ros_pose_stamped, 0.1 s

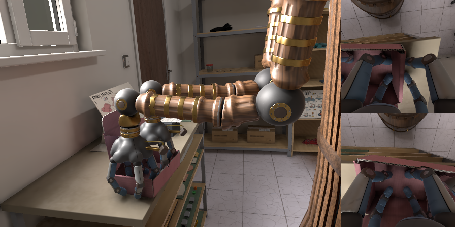R 538 -20 22, 5 0 -100, 68 73 4, 52, tips 0 -36 179, 37 1 179, 0 36 179, -36 0 179. L 558 127 20, 4 3 -100, -64 77 0, 53, tips 0 36 177, 37 1 176, 0 -37 177, -33 0 177. Base. Camera 202 806 454, 29 -92 -25, -96 -28 -8
right_pose: {position: {x: 0.5382, y: -0.0205, z: 0.0224}, orientation: {x: 0.365, y: 0.931, z: 0.011, w: 0.023}}
right_gripper: {position: 0.0519}
right_thumb: {thumb_x: 0.0000, thumb_y: -0.0356, thumb_z: 0.1788}
right_index: {index_x: 0.0371, index_y: 0.0009, index_z: 0.1789}
right_middle: {middle_x: 0.0002, middle_y: 0.0359, middle_z: 0.1788}
right_ring: {ring_x: -0.0357, ring_y: 0.0001, ring_z: 0.1788}
left_pose: {position: {x: 0.5581, y: 0.1274, z: 0.0199}, orientation: {x: -0.338, y: 0.941, z: 0.009, w: 0.024}}
left_gripper: {position: 0.0531}
left_thumb: {thumb_x: 0.0000, thumb_y: 0.0358, thumb_z: 0.1772}
left_index: {index_x: 0.0370, index_y: 0.0014, index_z: 0.1761}
left_middle: {middle_x: 0.0002, middle_y: -0.0369, middle_z: 0.1774}
left_ring: {ring_x: -0.0334, ring_y: 0.0003, ring_z: 0.1767}
base: {forward: 0.0000, left: 0.0000, turn_left: 0.000}

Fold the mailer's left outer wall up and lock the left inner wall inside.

right_pose: {position: {x: 0.5381, y: -0.0206, z: 0.0148}, orientation: {x: 0.364, y: 0.931, z: 0.017, w: 0.027}}
right_gripper: {position: 0.0567}
right_thumb: {thumb_x: 0.0000, thumb_y: -0.0405, thumb_z: 0.1808}
right_index: {index_x: 0.0421, index_y: -0.0006, index_z: 0.1809}
right_middle: {middle_x: 0.0002, middle_y: 0.0364, middle_z: 0.1785}
right_ring: {ring_x: -0.0361, ring_y: 0.0001, ring_z: 0.1790}
left_pose: {position: {x: 0.5600, y: 0.1300, z: 0.0159}, orientation: {x: -0.340, y: 0.940, z: 0.012, w: 0.027}}
left_gripper: {position: 0.0351}
left_thumb: {thumb_x: 0.0000, thumb_y: 0.0343, thumb_z: 0.1772}
left_index: {index_x: 0.0330, index_y: 0.0004, index_z: 0.1766}
left_middle: {middle_x: 0.0002, middle_y: -0.0314, middle_z: 0.1764}
left_ring: {ring_x: -0.0311, ring_y: 0.0003, ring_z: 0.1767}
base: {forward: 0.0000, left: 0.0001, turn_left: 0.000}
